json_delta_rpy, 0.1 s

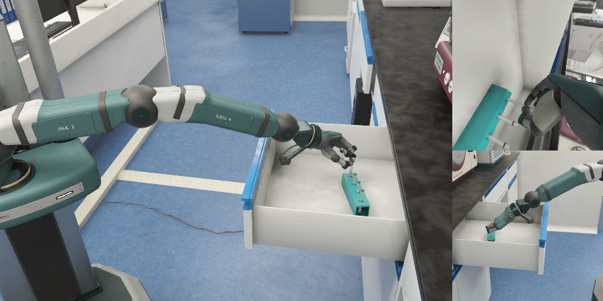R 411 802 84, 75 36 -55, -45 89 -3, 0, tips 18 35 106, 19 53 108, 7 43 70. Camera 1037 30 749, -72 43 -54, 54 84 -5

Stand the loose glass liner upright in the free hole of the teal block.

{"arm": {"position": {"x": -0.2, "y": -0.3, "z": -1.2}, "rotation": {"roll": -0.1, "pitch": -0.2, "yaw": 0.1}}}
